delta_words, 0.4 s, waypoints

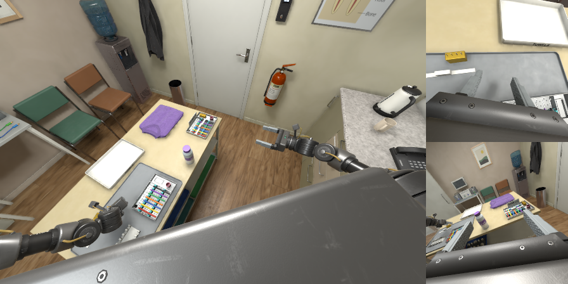R 252 584 441, -87 16 48, 50 15 86, 110. L -508 800 146, -49 77 41, 64 -1 77, 63. Base. Camera 882, 0 83 56, 100 0 0

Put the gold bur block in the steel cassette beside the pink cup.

R right 0 L left 117 down 17 near 58 ccw 22 tipleft 1 B500500500
